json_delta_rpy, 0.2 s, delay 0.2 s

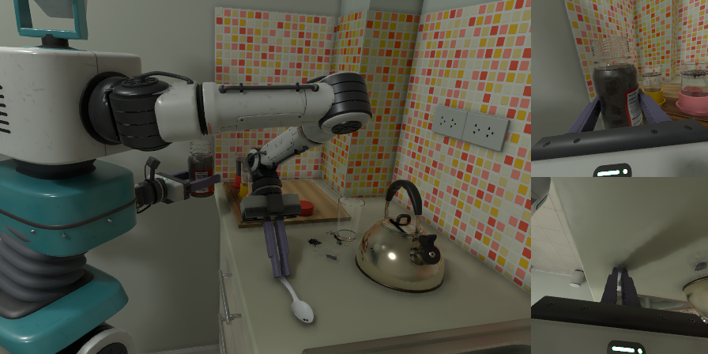R 250 -394 18, -47 -48 -74, 72 -70 0, 9. L 482 -14 93, 99 -17 0, -17 -99 0, 76. Base. Camera -332 -654 437, 84 45 -32, 48 -87 5

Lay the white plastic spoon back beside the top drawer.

{"right": {"grip": 0.16}, "left": {"grip": 0.52}}
